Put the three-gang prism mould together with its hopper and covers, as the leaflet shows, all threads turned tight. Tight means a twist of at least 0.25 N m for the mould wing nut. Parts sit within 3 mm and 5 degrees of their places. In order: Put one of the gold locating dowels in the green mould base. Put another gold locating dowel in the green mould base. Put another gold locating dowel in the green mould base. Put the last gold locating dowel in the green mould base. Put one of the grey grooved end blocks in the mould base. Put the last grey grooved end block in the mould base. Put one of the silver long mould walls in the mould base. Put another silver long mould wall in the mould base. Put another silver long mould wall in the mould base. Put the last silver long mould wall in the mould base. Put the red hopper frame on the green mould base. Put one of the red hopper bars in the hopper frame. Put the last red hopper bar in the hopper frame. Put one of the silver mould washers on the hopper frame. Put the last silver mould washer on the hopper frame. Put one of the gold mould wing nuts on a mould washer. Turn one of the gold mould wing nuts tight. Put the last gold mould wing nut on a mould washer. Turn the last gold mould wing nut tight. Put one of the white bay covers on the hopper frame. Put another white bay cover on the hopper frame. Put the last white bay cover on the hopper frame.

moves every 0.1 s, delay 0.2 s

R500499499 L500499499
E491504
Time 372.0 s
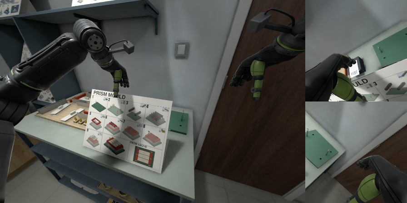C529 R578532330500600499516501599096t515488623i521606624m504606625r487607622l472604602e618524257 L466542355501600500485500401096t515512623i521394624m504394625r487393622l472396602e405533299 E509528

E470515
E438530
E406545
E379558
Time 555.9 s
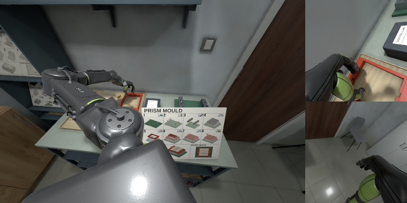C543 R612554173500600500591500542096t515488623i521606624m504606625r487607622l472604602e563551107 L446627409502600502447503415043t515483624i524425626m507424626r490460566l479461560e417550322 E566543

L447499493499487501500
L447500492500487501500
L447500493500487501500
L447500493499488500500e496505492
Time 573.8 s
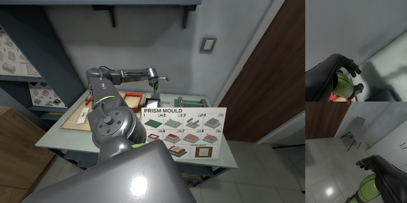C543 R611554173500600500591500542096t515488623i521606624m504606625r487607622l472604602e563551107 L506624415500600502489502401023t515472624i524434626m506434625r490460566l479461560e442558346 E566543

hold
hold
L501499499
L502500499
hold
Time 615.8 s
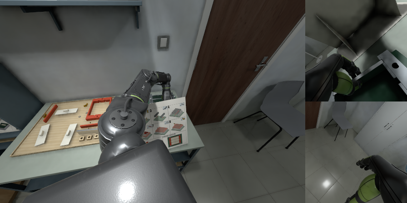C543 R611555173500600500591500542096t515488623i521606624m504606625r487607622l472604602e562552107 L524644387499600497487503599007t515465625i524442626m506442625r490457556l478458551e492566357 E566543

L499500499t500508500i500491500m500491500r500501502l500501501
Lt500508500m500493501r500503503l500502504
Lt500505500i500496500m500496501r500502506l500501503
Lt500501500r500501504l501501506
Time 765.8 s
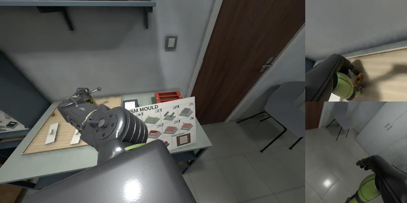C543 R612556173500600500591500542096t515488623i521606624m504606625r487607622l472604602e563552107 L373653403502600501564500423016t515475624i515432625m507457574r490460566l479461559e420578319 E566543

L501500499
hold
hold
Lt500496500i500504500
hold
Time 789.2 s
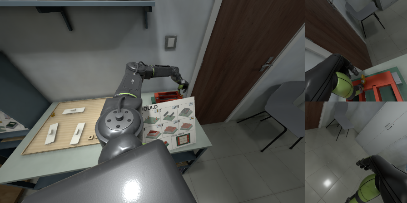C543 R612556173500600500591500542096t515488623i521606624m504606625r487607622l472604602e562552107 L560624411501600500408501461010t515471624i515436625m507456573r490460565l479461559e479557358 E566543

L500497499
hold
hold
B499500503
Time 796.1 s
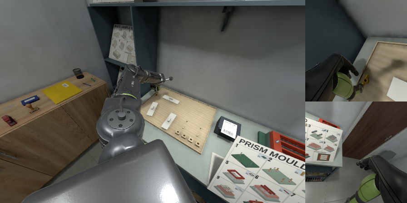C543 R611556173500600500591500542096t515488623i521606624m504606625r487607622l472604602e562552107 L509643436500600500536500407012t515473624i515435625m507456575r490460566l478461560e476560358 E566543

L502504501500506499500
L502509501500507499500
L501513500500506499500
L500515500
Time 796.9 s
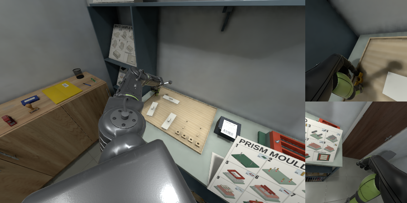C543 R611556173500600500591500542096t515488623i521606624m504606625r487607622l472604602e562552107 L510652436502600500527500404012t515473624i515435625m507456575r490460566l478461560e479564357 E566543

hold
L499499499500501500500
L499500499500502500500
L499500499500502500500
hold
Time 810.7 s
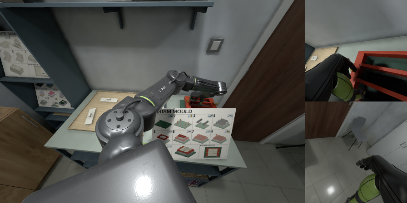C543 R611556173500600500591500542096t515488623i521606624m504606625r487607622l472604602e561552107 L578631383500600500561500421029t515483624i515421625m506457574r490460566l478461560e520561348 E566543

L480499514i499501500e485496507
L489500521499501500500i499498500e495499503
L499501524i499494501e506504498
L510500520i499492501e516503492
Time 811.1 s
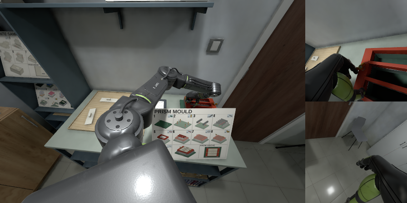C543 R611556173500600500591500542096t515488623i521606624m504606625r487607622l472604602e561552107 L570630386499600500560500420024t515483624i516431624m506457574r490460566l478461560e514559352 E566543

L519501512501501500500i499492501
L522500499i500495500
L519499487500502500500
L509498479i501502500
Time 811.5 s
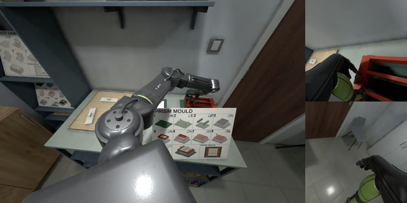C543 R611556173500600500591500542096t515488623i521606624m504606625r487607622l472604602e562552107 L577631391499600500559500419030t515483624i514419625m506457574r490460566l478461560e522561347 E566543

L499498476i501505500
L487499481500501499500i501507500
L479499489i500509500
L475499501500501500500i499507500
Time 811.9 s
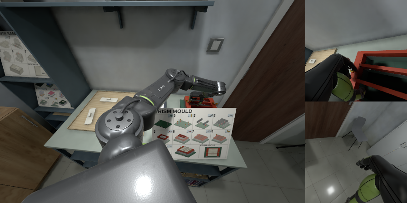C543 R611556173500600500591500542096t515488623i521606624m504606625r487607622l472604602e561552107 L578631384499600499557500418031t515483624i515418625m506457574r490460566l478461560e519560349 E566543

L478499511
L487500520
L497501524500501501500i499496500
L509501521i499493501
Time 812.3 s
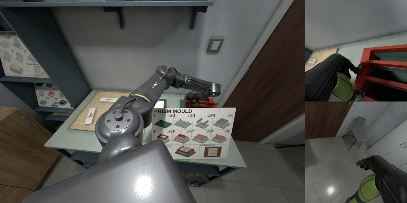C543 R611556173500600500591500542096t515488623i521606624m504606625r487607622l472604602e561552107 L570630385500600500555500417025t515483624i516430625m506457574r490460566l478461560e512559353 E566543

L518501514500501500500i499492501
L522500502i500494500
L520499490500502499500i500498500e519499491
L511498481i501501500
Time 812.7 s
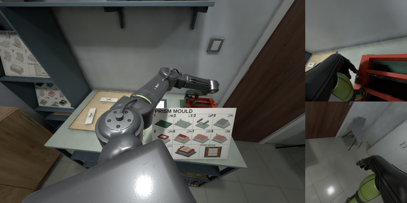C543 R611556173500600500591500542096t515488623i521606624m504606625r487607622l472604602e562552107 L576631391499600499554500416029t515483624i514421626m506457574r490460566l478461560e520561349 E566543

L501498476i501504500
L489499479500501500500i501506500
L480499487500501500500i500507499
L475499499500501500500i500506499
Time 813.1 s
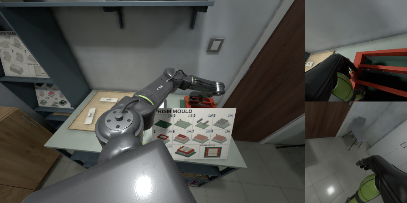C543 R611556173500600500591500542096t515488623i521606624m504606625r487607622l472604602e561552107 L577631383500600500552500415030t515483624i515420626m506457574r490460566l478461560e518560350 E566543

L477499510i499503499
L485500519500501501500
L495500524i499497501
L506501521i499494501
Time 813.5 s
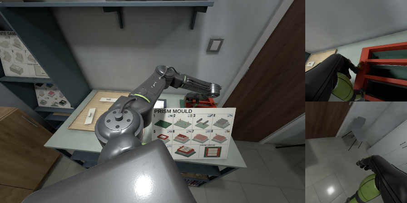C543 R611556173500600500591500542096t515488623i521606624m504606625r487607622l472604602e562552107 L570631386499600500551500414025t515483624i516430624m506457574r490460566l478461560e510559353 E566543

L515501514500501500500i499492501
L512500507i500493501
L504499503
L493500503
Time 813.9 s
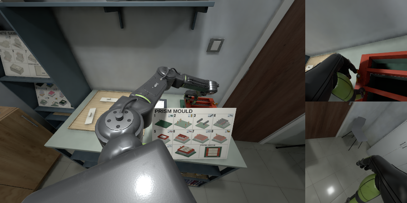C543 R611556173500600500591500542096t515488623i521606624m504606625r487607622l472604602e562552107 L573631391499600499550500413028t515483624i514423625m506457574r490460566l478461560e516561351 E566543

L486502504i501502500e490497505
L488501503i500502500
L495499501i500502500
hold
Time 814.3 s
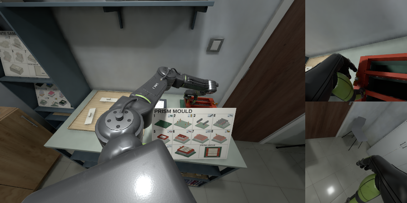C543 R611555173500600500591500542096t515488623i521606624m504606625r487607622l472604602e562552107 L570632393499600500550500413029t515483624i515421626m506457574r490460566l478461560e512559352 E566543

Li500501500
Lt500496501i500507500
L499499500
L499499500t500496500i500507499
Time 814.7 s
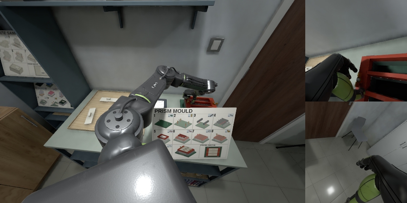C543 R611555173500600500591500542096t515488623i521606624m504606625r487607622l472604602e562552107 L570632393499600500550500413028t515483624i515423626m506457574r490460566l478461560e512559352 E566543

L499499500499501499500t500495500i500507500
L500500500t500495500i500506500
Li500505500
L500499499500501500500t499495500i500507500
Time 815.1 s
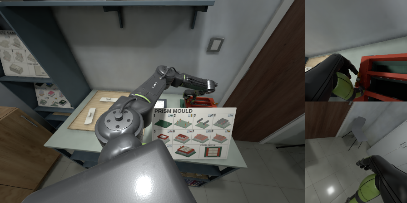C543 R611555173500600500591500542096t515488623i521606624m504606625r487607622l472604602e562552107 L570632393500600499549499413016t515476625i515433626m506457574r490460566l478461560e512559352 E566543

Lt499495500i500506500
L499499500500502500500t500495500i501507500
L500499500500508500500t500495500i500501499
L500499499500515500500t500495500
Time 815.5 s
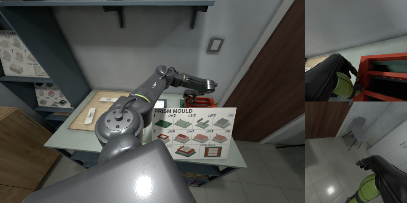C543 R611555173500600500591500542096t515488623i521606624m504606625r487607622l472604602e562552107 L570632393500600499548499412009t515471625i515438626m506457574r490460566l478461560e512559353 E566543

L500499499500518499500t500495500
L500499500500518499500t500499499i501504499
L500499500500518499500t501483494i503520493m500500499r500500499l501500499
L500499500500518500500t504468484i507535483m500500497r500500497l501500497
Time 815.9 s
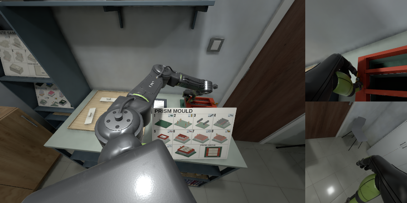C543 R611555173500600500591500542096t515488623i521606624m504606625r487607622l472604602e562552107 L570632393500600499524499403005t515467625i515437626m506457574r490460566l478461560e505558355 E566543

L500498500500518500500t506458476i510542474e486496504
L501498500500519499500i509540475m500500497r500500497l501500497
L501498501500519499500m500500497r500500497
L501499501500518499500t506461477m500500497l500500498
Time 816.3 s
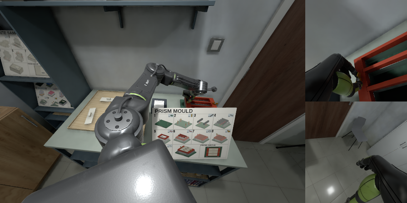C543 R612555173500600500591500542096t515488623i521606624m504606625r487607622l472604602e562552107 L570632393499600499500499400001t515464624i516441625m506456571r490460563l479461557e498557357 E566543

L501499501500518499500m500500497r500500497l500500498
L501501501499519500500t503468482i509539475m500500497l500500498
L501501501499519500500i509538475m500500497r500499497l500499498
L502502500500519499500e488497501
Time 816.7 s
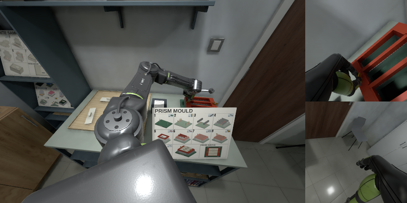C543 R612555173500600500591500542096t515488623i521606624m504606625r487607622l472604602e563552108 L570631393500600499473499404000t519458622i516443624m506456568r490460560l479461554e492556358 E566543

L503502499500519499500t498467480m500500497r500499498l500499498
L503502499500518500500t500466479i508535476r500499499
L503502499500513500500
L503502499499509499500i507532478m500499499r500499499l500499499
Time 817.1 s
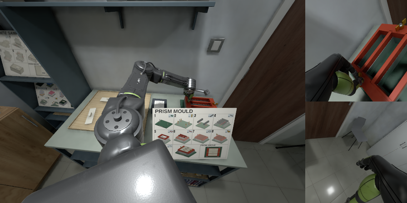C543 R612556173500600500591500542096t515488623i521606624m504606625r487607622l472604602e562552107 L570632394499600499445499417000t523459622i517448623m506456564r490459557l478459552e487556358 E566543

L503502498499507499500
L503502498500507500500
L503503497500507500500r499499499
L504503497499507500500
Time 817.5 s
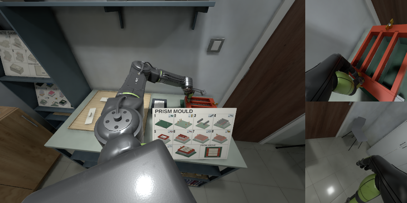C543 R612556173500600500591500542096t515488623i521606624m504606625r487607622l472604602e562552107 L570632394500600499437499422000t525459622i517448623m506455563r490458556l478458551e485556358 E566543

L504503497499512500500
L504503497500516499500
L503503496500514499500
L503503496499510500500
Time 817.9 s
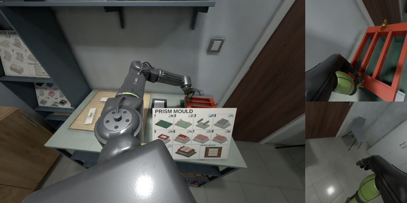C543 R612556173500600500591500542096t515488623i521606624m504606625r487607622l472604602e562552107 L570631394500600499424499435000t527459622i517448623m506455563r490457556l478458551e484556358 E566543

L504503496499507500500
L504503495499507500500
L503503495499507500500
L503503495500507500500
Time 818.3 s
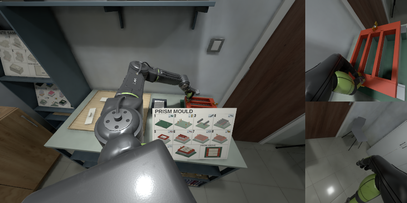C543 R612556173500600500591500542096t515488623i521606624m504606625r487607622l472604602e562552107 L570631394500600499418499443000t528459622i517448623m506455563r490457556l478458551e483556358 E566543

L503503495500507500500
L503503495499507500500
L503503495499507500500
L503503494499507500500
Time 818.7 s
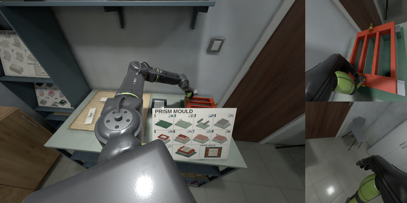C543 R612556173500600500591500542096t515488623i521606624m504606625r487607622l472604602e562552107 L570631394500600500413500450000t529459622i517448623m506455563r490457556l478458551e483557358 E566543

L503503494499507500500
L503503494499507500500e503500500
L503503494499505500500e504498500
Le503500500
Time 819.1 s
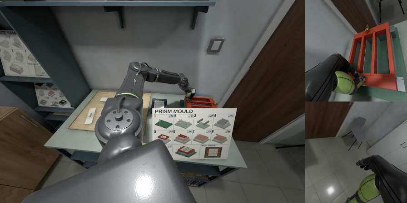C543 R612555173500600500591500542096t515488623i521606624m504606625r487607622l472604602e562552107 L570631394500600500409500458000t530458621i517448623m506455563r490457556l478458551e483557358 E566543

hold
hold
L501499499500500500500
hold
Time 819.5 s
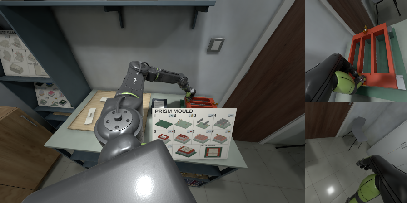C543 R612555173500600500591500542096t515488623i521606624m504606625r487607622l472604602e563552107 L570631395500600500408500461000t530458621i517448623m506455563r490457556l478458551e483556358 E566543

hold
hold
L500499499500500500500
hold
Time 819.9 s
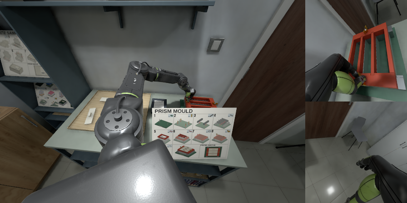C543 R611555173500600500591500542096t515488623i521606624m504606625r487607622l472604602e562552107 L570631395500600500408500460000t531459621i517449623m506455563r490457556l478458551e483556358 E566543

hold
hold
hold
hold
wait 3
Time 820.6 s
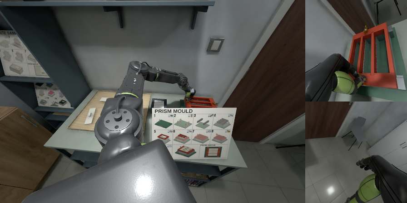C543 R611555173500600500591500542096t515488623i521606624m504606625r487607622l472604602e562552107 L570631395500600500408500460000t531459621i517449623m506455563r490457556l478458551e483556358 E566543

L501501497499494500500t493470483i506529481r500500501l500500501
L502502494499488500500t492484493i503515492m500501504r500500503l501502502
L502503494500485500500t489505501i499495500m500503506r500502508l500501504
L503502494500485500500t488514503i498486502m500501510r500501506l501501505
L503501495500491500500t488516503i498484503r500501503l501501503
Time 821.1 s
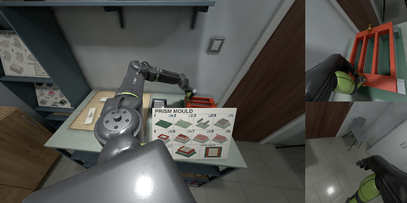C543 R612555173500600500591500542096t515488623i521606624m504606625r487607622l472604602e563552107 L570631394500600499416500446000t529460622i517448623m506457567r490458559l478460553e483555358 E566543

L503498496500497500500t486517503i498483503m500499504r500500502l500500502
L501492497t485512501i499488502m500500502r500500502l500500502
L500486498t484508500r500500502
L497485501t487503499i500501500r500500502l500500502
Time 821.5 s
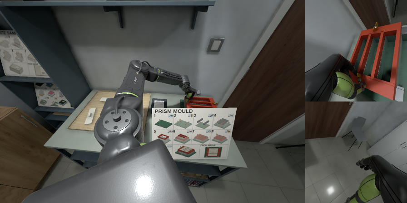C543 R611555173500600500591500542096t515488623i521606624m504606625r487607622l472604602e562552107 L571629393500600499421499439020t517477625i515428626m507457574r490459564l478460557e483555358 E566543

L496488501t492500499i500505499
L499492500t504495500i500506499r500501501l501500501
Lt508494501
Ll501501501
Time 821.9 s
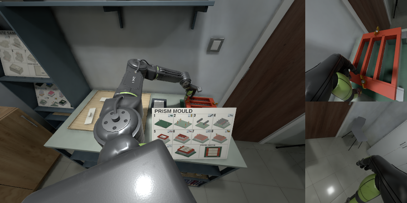C543 R611555173500600500591500542096t515488623i521606624m504606625r487607622l472604602e562552107 L571625393500600499421499439018t507478624i515432625m507457575r490459566l478460559e482554358 E566543

Lt504498500
L499499499500499500500t502506500i500494500
L498499499500496500500t501510500i500490500
L498499499500492500500
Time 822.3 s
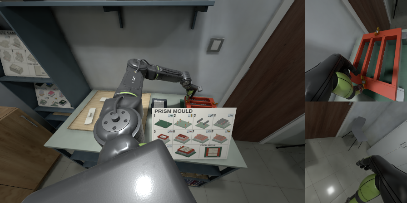C543 R611555173500600500591500542096t515488623i521606624m504606625r487607622l472604602e562552107 L571625393500600499421499439015t515474624i515432625m507457575r490460566l479461560e482554358 E566543

L499499499500487500500i500496500
L500499498500483499500
L499498499500482499500e507498501
L498498499500482499500
